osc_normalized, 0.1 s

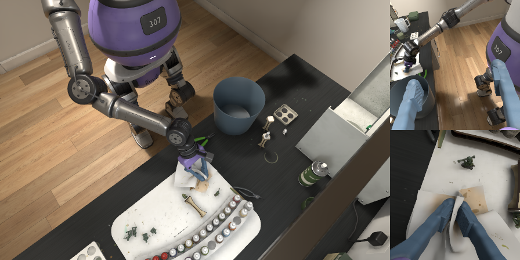R 707 -214 20, 56 3 -83, 5 -100 0, 2. L 387 199 432, -14 -87 -46, -99 10 13, 100. Camera 899 -431 862, -37 33 -87, 65 76 1

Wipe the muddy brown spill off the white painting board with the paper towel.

[0.042, -0.019, 0.000, -0.002, -0.023, 0.000, 0.94, 0.000, 0.000, 0.000, 0.000, 0.000, 0.000, -1.00]
